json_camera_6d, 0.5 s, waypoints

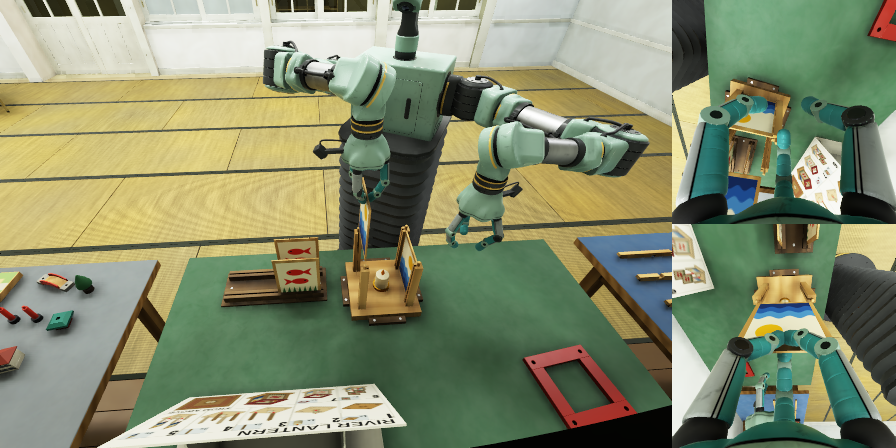R 62 -60 681, 3 74 67, 47 -60 65, 0, tips 0 -6 146, 6 3 146, -9 6 146. L 304 35 723, 0 74 67, 78 42 -46, 45, tips 0 31 146, 26 -15 146, -26 -15 147. Base. Camera 763, 0 -74 -67
{"right": {"position": [0.062, -0.060, 0.681], "rotation": [-0.884, -0.292, 0.365, 0.467, -0.603, 0.647], "gripper": 0.000, "thumb": [0.000, -0.006, 0.146], "index": [0.006, 0.003, 0.146], "middle": [-0.009, 0.006, 0.146]}, "left": {"position": [0.304, 0.035, 0.723], "rotation": [0.627, -0.526, 0.575, 0.779, 0.422, -0.464], "gripper": 0.045, "thumb": [0.000, 0.031, 0.146], "index": [0.026, -0.015, 0.146], "middle": [-0.026, -0.015, 0.147]}, "base": [0.000, 0.000, 0.000]}

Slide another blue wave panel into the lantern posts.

{"right": {"position": [0.061, -0.046, 0.695], "rotation": [-0.884, -0.292, 0.365, 0.466, -0.603, 0.647], "gripper": 0.020, "thumb": [0.000, 0.014, 0.133], "index": [-0.018, -0.011, 0.126], "middle": [0.017, -0.010, 0.127]}, "left": {"position": [0.303, 0.035, 0.723], "rotation": [0.627, -0.524, 0.577, 0.779, 0.424, -0.462], "gripper": 0.046, "thumb": [0.000, 0.030, 0.146], "index": [0.026, -0.015, 0.146], "middle": [-0.027, -0.015, 0.146]}, "base": [0.000, 0.000, 0.000]}
